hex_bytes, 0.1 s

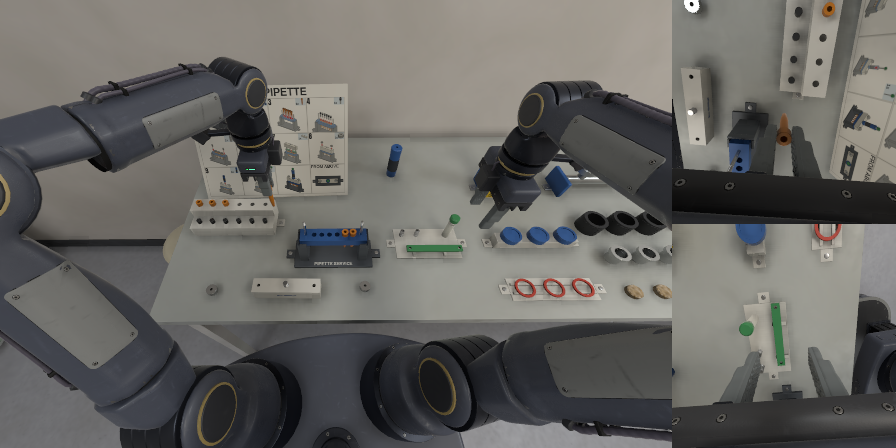R 294 430 328, 0 100 1, 1 1 -100, 50. L -151 441 404, 0 100 0, -1 0 100, 15. Base. Head -6 55. Camera 1407, 0 82 57, 100 0 0

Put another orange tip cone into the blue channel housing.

8048008028008008008BD6E977F7E7800800800E66800800800800800
